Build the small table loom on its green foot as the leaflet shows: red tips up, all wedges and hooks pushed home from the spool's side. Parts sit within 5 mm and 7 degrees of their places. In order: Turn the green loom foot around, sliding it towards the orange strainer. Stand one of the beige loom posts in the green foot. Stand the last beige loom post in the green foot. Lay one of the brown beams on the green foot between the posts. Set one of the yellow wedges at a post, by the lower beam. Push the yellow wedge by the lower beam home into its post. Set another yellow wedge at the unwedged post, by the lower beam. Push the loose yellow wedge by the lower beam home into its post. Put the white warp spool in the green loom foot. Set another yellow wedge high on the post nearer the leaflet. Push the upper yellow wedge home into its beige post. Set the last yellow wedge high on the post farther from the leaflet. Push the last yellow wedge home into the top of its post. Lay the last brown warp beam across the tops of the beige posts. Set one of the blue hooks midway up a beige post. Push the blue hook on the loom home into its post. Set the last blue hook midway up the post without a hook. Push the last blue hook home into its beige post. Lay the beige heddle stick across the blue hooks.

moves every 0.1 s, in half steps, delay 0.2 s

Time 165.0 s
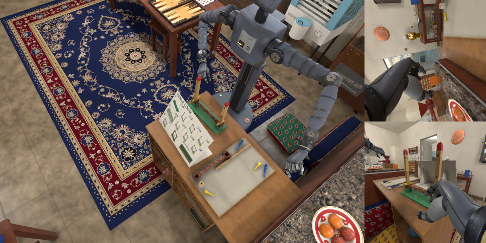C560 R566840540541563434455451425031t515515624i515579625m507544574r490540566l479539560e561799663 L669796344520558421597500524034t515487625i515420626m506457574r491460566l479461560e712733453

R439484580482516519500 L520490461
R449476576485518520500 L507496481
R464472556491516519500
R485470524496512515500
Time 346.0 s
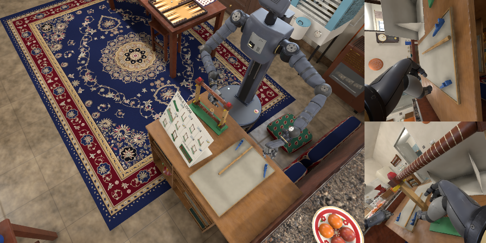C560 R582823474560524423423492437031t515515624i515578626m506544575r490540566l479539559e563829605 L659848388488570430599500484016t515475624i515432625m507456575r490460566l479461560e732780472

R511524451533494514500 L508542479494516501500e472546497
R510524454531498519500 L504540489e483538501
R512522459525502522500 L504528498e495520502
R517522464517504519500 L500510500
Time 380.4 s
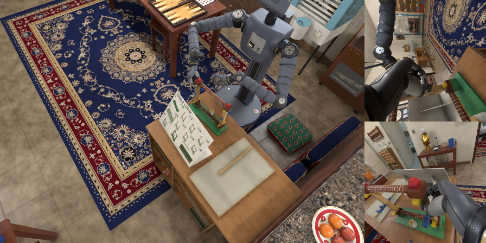C560 R545811503553557437424500435003t515540622i515570626m506545563r490543556l478541551e540797629 L569828516434565461556507417009t515471624i515435626m507457574r490460566l478461559e680814475

Lt500535499i507466499m498458547
Lt500532497i506472497m499446539
Rt504534480i509452477 Li506483497m502452518
Lm502473502
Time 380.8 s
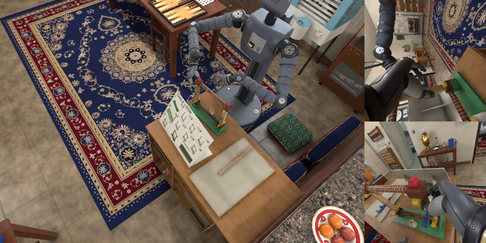C560 R545811503553557437424500436003t515540622i515570626m506545563r490543556l478541551e540797629 L568828516434565462556507417063t515498626i519406627m504433617r490460566l478461559e680814475

Lm502488498
Lm500495499
hold
Rt502518492i504473492 Lt500492501i500508500m500510500
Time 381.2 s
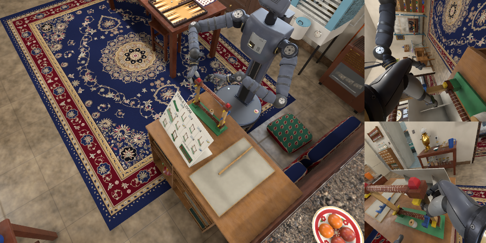C560 R545811503553557437424500436003t515540622i515570626m506545563r490543556l478541551e540797629 L568828516434565462555507417096t515512623i523396625m506395625r490460566l478461559e680814475

Rt499500500i500499500 Lt500489501i500512500m500513500
Rt500499500i500502500 Lt500485501i500512500m500512500
Rt500499500i500505500 Lt500488500i500511500m500513500
Rt500498499i500505499 Lt500488500i500513500m500512500
Rt500489500i500507499m500499503r500499502l500499502 Lt500487500i500512500m500512500
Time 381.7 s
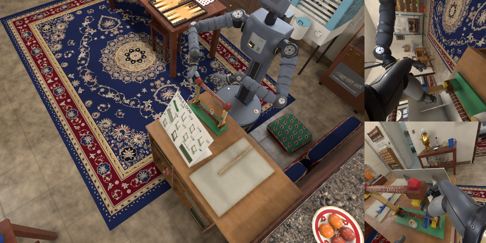C560 R544811503553557437424500436007t515536623i515570626m506545563r490543556l478541551e540797629 L568828516434565462555507417079t515501624i523407625m506406625r490460566l478461559e680814475

Rt500479501i500510500m500499507r500496503l500499504 Lt500487500i500512500m500512500
Rt500480501i500505500m500498507r500499505l500499503 Lt500489500i500512500m500512500
Rt500489501i500501500m500499507r500499503l501499505 Lt500491500i500510500m500511500
Rm500500505r500501505 Lt500492500i500505500m500505500
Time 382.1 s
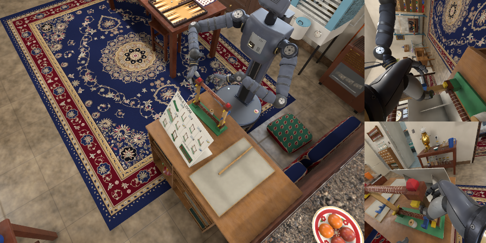C560 R544812503553557438424500435020t515526623i515578626m506544566r490542558l478540553e540797629 L568828516434565462556507417049t515486624i523422625m506421625r490460566l478461559e680814475

R500502500l501499504 Lt500497500i500502500m500503500
Ri500499500r500501503l500500502 Lt500500499m501500500
Rr500500502 Lt500497499i500503499m500503499r500500499
Rl500500501 Lt500498500i500501500m500501500r501500500
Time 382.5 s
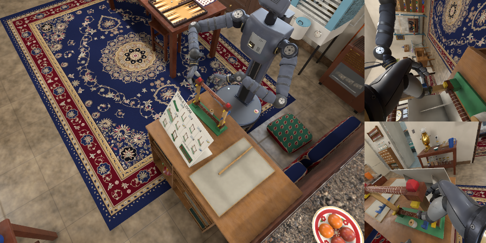C560 R544812503553557437424500435032t515515624i515579626m506544573r490541563l479539558e540797629 L568828516434565462556507417030t515476625i523431625m506430625r490460566l478461559e680814475

Lt500496500i500502500m500502500r500500499
Rr500499501 Lt501492499i500503500m500503500r500499498l501500498
R499502498 Lt500501500i500499500m500500501r500499500l500500501
Lm500499500r500500501l500500501
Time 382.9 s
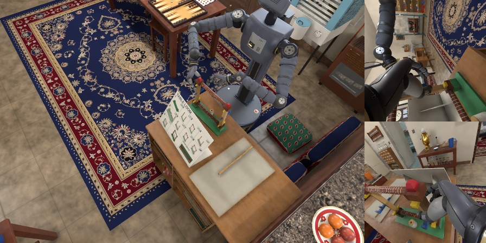C560 R544812503553557437424500435031t515515624i515579626m506544574r490541565l479539560e540797629 L568828516434565462556507417026t515473624i523433625m506432625r490460566l479461559e680814475

R495498502
R489492509 Lm500499500
R482484519
R476476529
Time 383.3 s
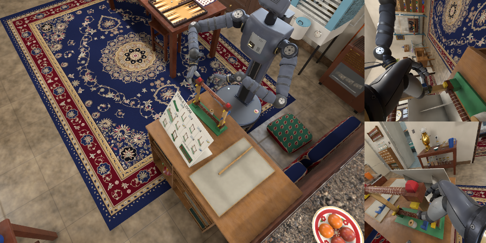C560 R543811503553557438424500435031t515515624i515579626m506544574r490540566l479539560e540796629 L568828516434565462556507417027t515474624i523432625m506432625r490460566l478461560e680814475

R488476536
R513486543e498480545
R531504554494502505500
R537520569482506514500
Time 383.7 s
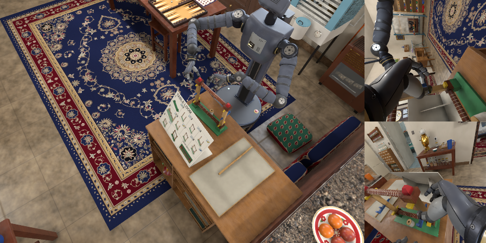C560 R541806510553557437424500436031t515515624i515579626m506544574r490540566l479539560e539794634 L568828516434565462555507417028t515475624i523432625m506432625r490460566l478461560e680814475

R534536575478508519500
R528552573479506521500
R521562567481504522500
R515564559484504523500
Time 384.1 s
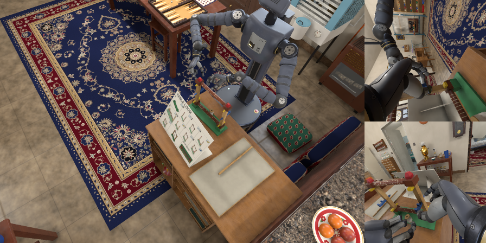C560 R547811524543554428421484440031t515515624i515579626m506544574r490540566l479539560e543796651 L568828516434565462555507417028t515475624i523432625m506432625r490460566l478461560e680814475

R513562553488504523500
R513564553490502522500
R512566556491500524500
R512572560492498526500
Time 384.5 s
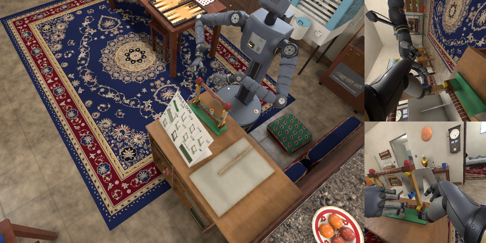C560 R550824537532553421424464445031t515515624i515579626m506544574r490540566l479539560e555807667 L568828516434565462555507417028t515475624i523432625m506432625r490460566l478461560e680814475

R513578564492496530500
R512580565493494534500
R512574560495490533500
R510562552497486532500
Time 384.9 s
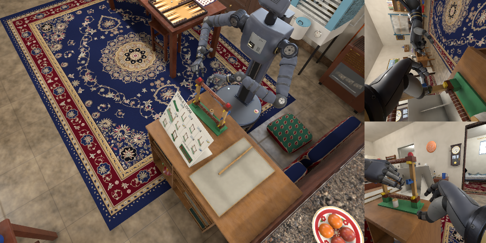C560 R553840551522553418436445447031t515515624i515579626m506544574r490540566l479539560e573819678 L568828516434565462555507417028t515475624i523432625m506432625r490460566l478461560e680814475

R506546539499484531500e534510511
R504532524499484527500
R503518512500490515500
hold
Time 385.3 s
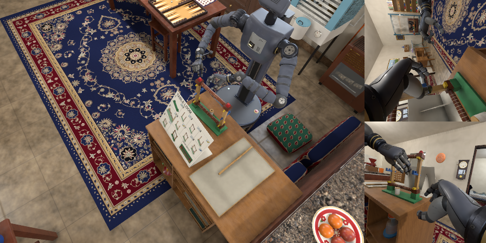C560 R554851561517557419457431442031t515515624i515579626m506544574r490540566l479539560e587825683 L568828516434565462555507417028t515475624i523432625m506432625r490460566l478461560e680814475

hold
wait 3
R499504498
hold
hold
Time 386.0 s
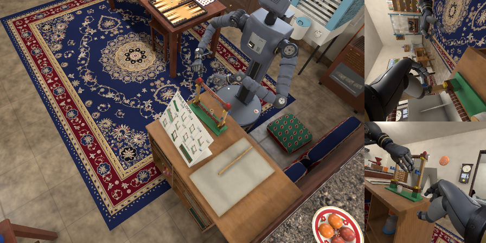C560 R555853562517557420462429441031t515515624i515579626m506544574r490540566l479539560e587825683 L568828516434565462556507417028t515475624i523432625m506432625r490460566l478461560e680814475

hold
B500500494
B500500480
B500500462
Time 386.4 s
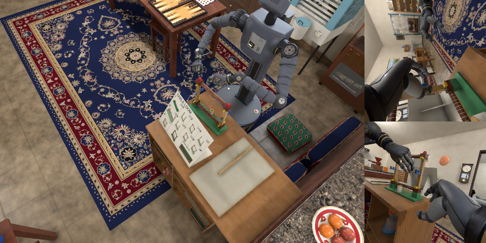C560 R554853562517557420462429441031t515515624i515579626m506544574r490540566l479539560e587825683 L568828516434565462555507417028t515475624i523432625m506432625r490460566l478461560e680814475

R499502503 L497502503 B500500448
B500500441
R499502503 B500500442
B500500450
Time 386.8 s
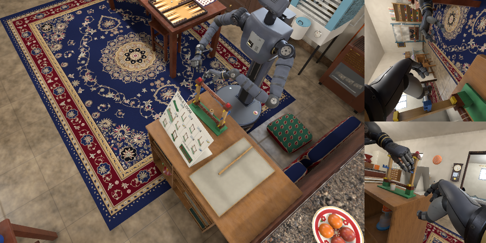C560 R551853576507557418454429446031t515515624i515579626m506544574r490540566l479539560e596825691 L559828529430565470545507411028t515475624i523432625m506432625r490460566l478461560e667814475

B500500464
R501502497 B500500482
L501502497
R500502496 L503502497
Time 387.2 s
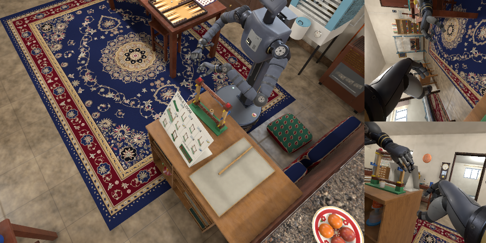C560 R549853593496557418448429453031t515515624i515579626m506544574r490540566l479539560e612825701 L550828545426565480532507406028t515475624i523432625m506432625r490460566l478461560e648814477

R501502497
hold
hold
L503498497505488491500
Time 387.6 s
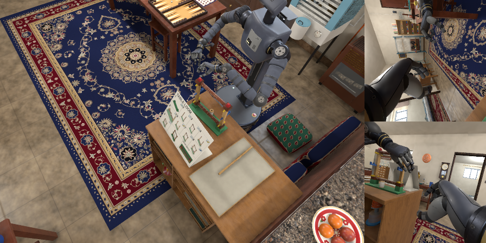C560 R549853593496557418448429453031t515515624i515579626m506544574r490540566l479539560e612825701 L551828545426565480532507406028t515475624i523432625m506432625r490460566l478461560e647814477

L507494492508476483500
L508488490509472481500
L508484490508470483500
L509478487507466486500
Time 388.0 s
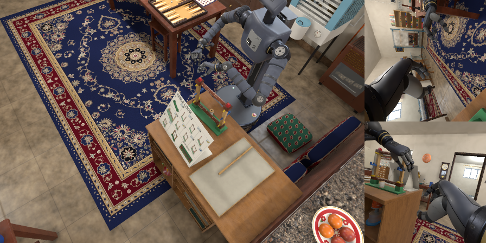C560 R549853593496557418448429453031t515515624i515579626m506544574r490540566l479539560e612825701 L552827544435571475543508410028t515475624i523432625m506432625r490460566l478461560e646815478

L512474483505464487500
L515470480501464488500
L518464477500464491500
L521458473502464495500
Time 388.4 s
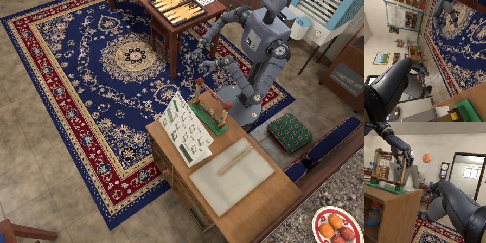C560 R549853593496557418448429453031t515515624i515579626m506544574r490540566l479539560e612825701 L555822540451579463566506425028t515475624i523432625m506432625r490460566l478461560e641814481

L522454470502462495500
L523450468501462497500
L525446467500462500500
L527442464501462502500
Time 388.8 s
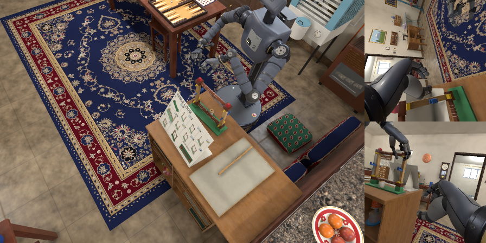C560 R549853593496557418448429453031t515515624i515579626m506544574r490540566l479539560e612825701 L560812533467582453584504446028t515475624i523432625m506432625r490460566l478461560e635811482

L528440461502464504500e476456495
L529438458501464506500e482432480
L530438456501464506500e492408467
L531440453503464507500e503398463
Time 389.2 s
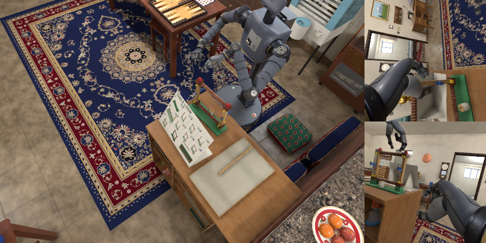C560 R549853593496557418448429453031t515515624i515579626m506544574r490540566l479539560e612825701 L567799525479582446596507472028t515475624i523432625m506432625r490460566l478461560e630804482

L531440453504464509500e519382459
L531442451505464511500e534372458
L532444448505464511500e544384465
L533450448506464513500e548398476
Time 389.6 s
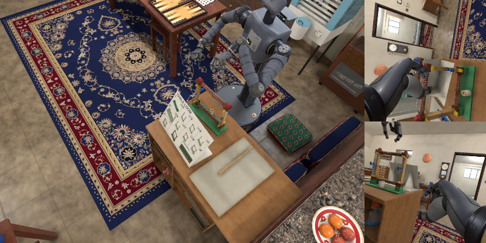C560 R549853593496557418448429453031t515515624i515579626m506544574r490540566l479539560e612825701 L574785514489582444599514500028t515475624i523432625m506432625r490460566l478461560e632783474

L531452447506466513500e553412481
L531456447507468515500e556430483
L532462444507466515500e555442486
L531468442507466515500e556452488
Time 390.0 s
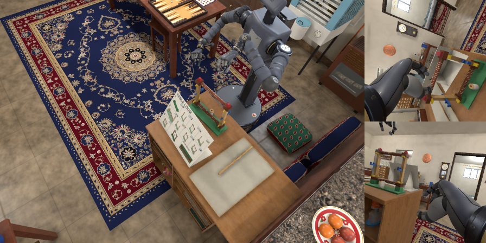C560 R549853593496557418448429453031t515515624i515579626m506544574r490540566l479539560e612825701 L581773502495583445594523527028t515475624i523432625m506432625r490460566l478461560e643760467

L530472440507468516500e557464490
L530480440509468516500e559470491
L529488439509468516500e560472493
L529496437509468516500e560478493
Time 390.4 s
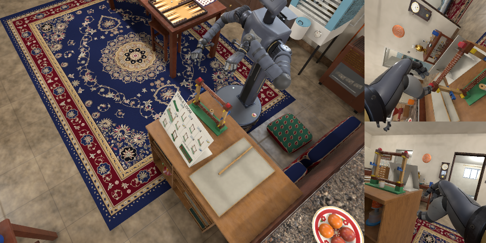C560 R549853593496557418448429453031t515515624i515579626m506544574r490540566l479539560e612825701 L588766489498586450580531551028t515475624i523432625m506432625r490460566l478461560e655751464

L529504437510468517500e558486493
L528514435510468517500e557490496
L527522433509468516500e553498496
L526532431511468515500e545514493
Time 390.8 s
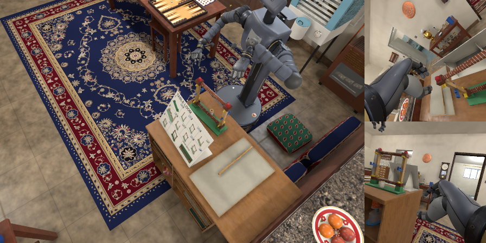C560 R549853593496557418448429453031t515515624i515579626m506544574r490540566l479539560e612825701 L595766476499590456561535571028t515475624i523432625m506432625r490460566l478461560e669747462

L523540430511468515500e537528490
L523548428511468515500e535532491
L523556428513468514500
L521562429513468514500
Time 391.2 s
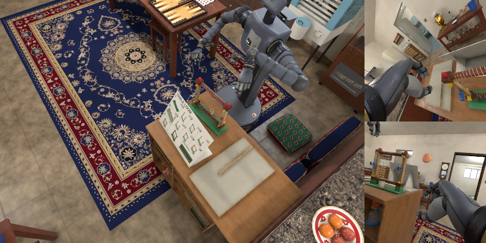C560 R549853593496557418448429453031t515515624i515579626m506544574r490540566l479539560e612825701 L600773461498593464537534586028t515475624i523432625m506432625r490460566l478461560e679750460

L520568427513468514500
L520574427512468512500
L518578428513468509500
L516580429512468508500
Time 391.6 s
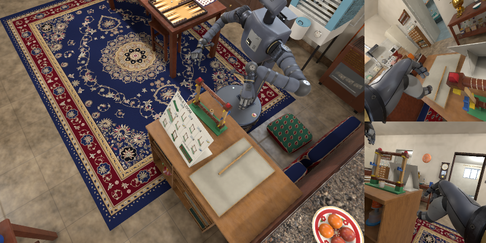C560 R549853593496557418448429453031t515515624i515579626m506544574r490540566l479539560e612825701 L605787445496596473511527596028t515475624i523432625m506432625r490460566l478461560e686758459

L514582433512468508500e499514498
L512584435512468508500e495510498
L512586435510470507500
L512586435511470504500
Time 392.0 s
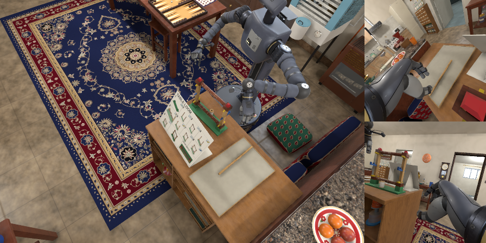C560 R549853593496557418448429453031t515515624i515579626m506544574r490540566l479539560e612825701 L608805429495598482485517597028t515475624i523432625m506432625r490460566l478461560e688764458

L511586436511468504500
L509586437511466504500
L507586438510466502500
L506584440509466500500
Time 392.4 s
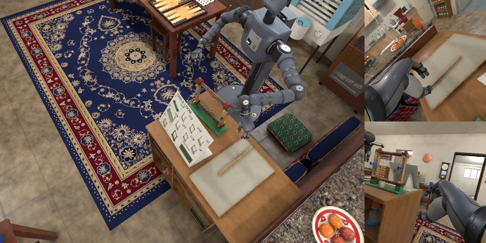C560 R549853593496557418448429453031t515515624i515579626m506544574r490540566l479539560e612825701 L611824415495599489461508592028t515475624i523432625m506432625r490460566l478461560e683768458

L504580441508466499500
L502576442507476497500
L502574446508490494500
L500564456506498495500
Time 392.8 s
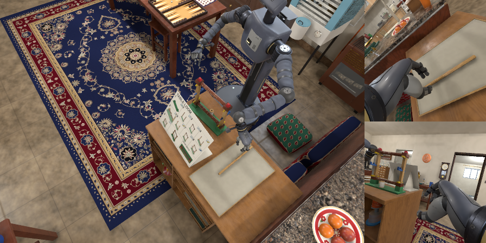C560 R549853593496557418448429453031t515515624i515579626m506544574r490540566l479539560e612825701 L612842402497600496439502579028t515475624i523432625m506432625r490460566l478461560e670774458

L497550469
L496538482
L499530492
L498518496
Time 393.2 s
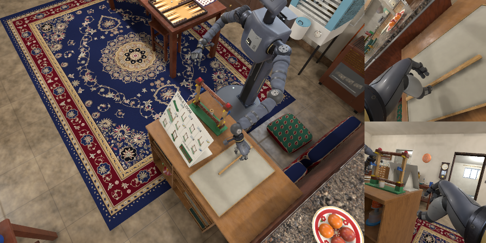C560 R549853593496558418448429453031t515515624i515579626m506544574r490540566l479539560e612825701 L612855394500600500437500578028t515475624i523432625m506432625r490460566l478461560e657783461

hold
L500502500
hold
hold
hold
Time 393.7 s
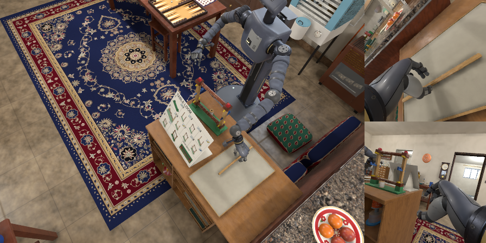C560 R549853593496557418448429453031t515515624i515579626m506544574r490540566l479539560e612825701 L612858393500600500437500578028t515475624i523432625m506432625r490460566l478461560e655785462

L498518496
L495534494
L494542496
L497538497
L499528498
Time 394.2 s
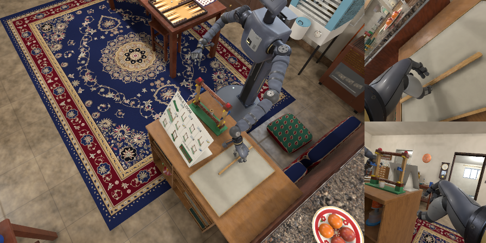C560 R549853593496557418448429453031t515515624i515579626m506544574r490540566l479539560e612825701 L612862392500600500437500578028t515475624i523432625m506432625r490460566l478461560e652788464

L500516500
L500508500
hold
hold
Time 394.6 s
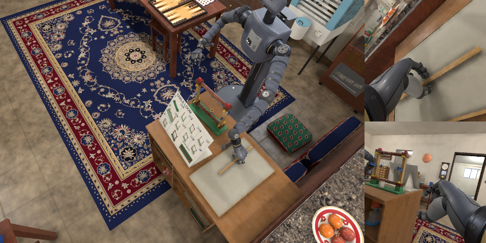C560 R549853593496557418448429453031t515515624i515579626m506544574r490540566l479539560e612825701 L611868392500600500437500578028t515475624i523432625m506432625r490460566l478461560e649792466

Lt500497500i500504500m500504500
Lt500496500m500505500
Li500504500m500505500
Lt500496500i500505500m500505500
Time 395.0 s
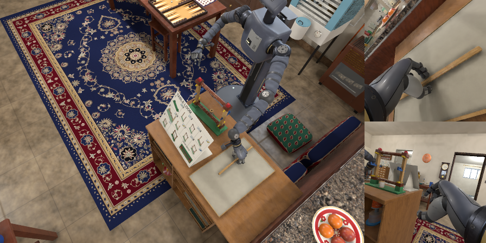C560 R549853593496557418448429453031t515515624i515579626m506544574r490540566l479539560e612825701 L611868392500600500437500578025t515474624i523433625m506433625r490460566l478461560e648792466

Lm500505500
Lt500497500i500505500m500505500
Lt500497500i500505500m500505500
Lt500496500i500505500m500505500
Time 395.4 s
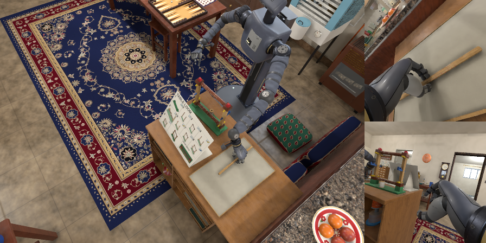C560 R549853593496557418448429453031t515515624i515579626m506544574r490540566l479539560e612825701 L611868392500600500437500578015t515470624i523439625m506440626r490460566l478461560e648792466

Lt500498500i500505500m500503500
Lt500499500i500501500
Lt501491498i499503499m500504498r500500499l501500499
Lt501483495i499506497m499507496r500500497l501500497
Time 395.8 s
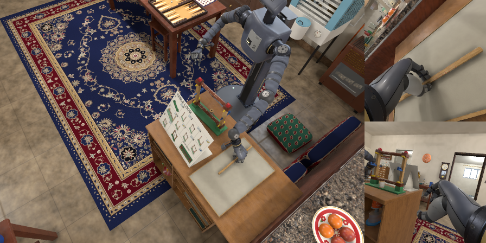C560 R549853593496557418448429453031t515515624i515579626m506544574r490540566l479539560e612825701 L611868392500600500437500578011t515469625i524443626m507443626r490460566l478461560e649792466

Lt502479492i498509496m499509495
Lm499509495r500500497l501500497
Lt502480493i498510496m499511495r500500497l501500497
L499496498i498511496
L500486500r500500497l500500498
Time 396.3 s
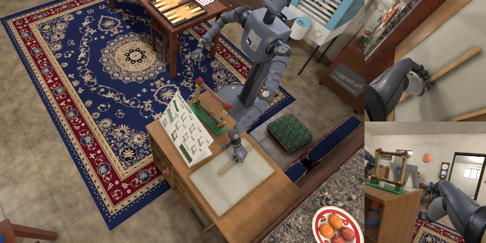C560 R549853593496557418448429453031t515515624i515579626m506544574r490540566l479539560e612825701 L611868392500600500437500578008t515467624i523443625m506444625r490460563l479461557e648792466

L500472500r500500497l500500498e518468486
L501458497
L500448500r500499497l500499498
L502448499
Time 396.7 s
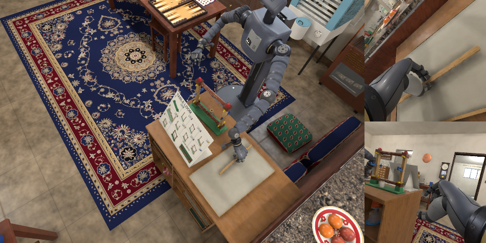C560 R549853593496557418448429453031t515515624i515579626m506544574r490540566l479539560e612825701 L611864392500600500437500578008t515467624i523444625m505444625r490460560l479461554e650789465

L500468500
L500490500
Lt501479493r499499499l500499499
L499502498
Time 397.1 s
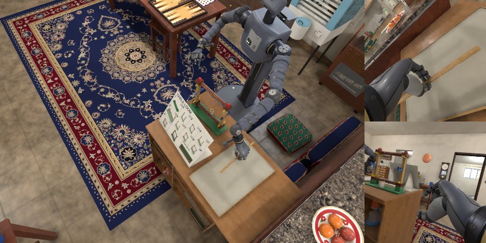C560 R549853593496557418448429453031t515515624i515579626m506544574r490540566l479539560e612825701 L611854392500600500437500578008t515467624i523444625m505444625r490459557l479460552e654783462

hold
Lt501480493m500510495r500498499l500499500
L500500500
L507486501
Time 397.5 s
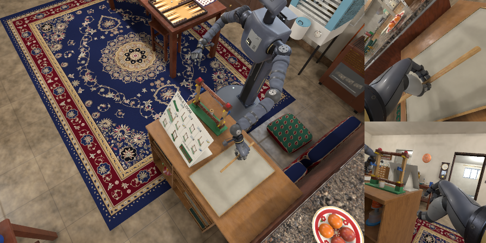C560 R549853593496557418448429453031t515515624i515579626m506544574r490540566l479539560e612825701 L611854392500600500437500578008t515467624i523444625m505444625r490459556l478459551e654783462

L515466504500502500500
L527446512500512496500
L537432519500524489500
Re496496502 L537420523502532490500e586448486
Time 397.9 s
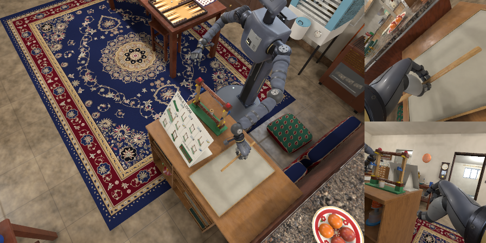C560 R549853593496557418448429453031t515515624i515579626m506544574r490540566l479539560e612825701 L612850392500600500438501578008t515467624i523444625m506444625r490457556l478458551e658780461

L530410528507536492500e584450493
L522404530509536496500e578464498
L514402531508534499500e567470503
L509402529507530501500e553472505
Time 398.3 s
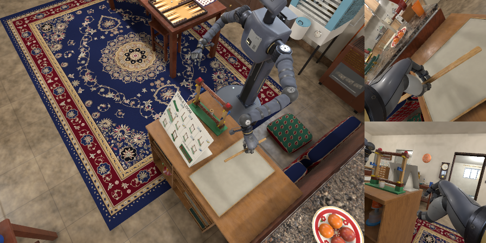C560 R549853593496557418448429453031t515515624i515579626m506544574r490540566l479539560e612825701 L620832397507600500457503590008t515467624i523444625m506444625r490457556l478458551e677770458

L502400530507528501500
L496398530505526502500
L494400531506526504500
L492402532506526504500
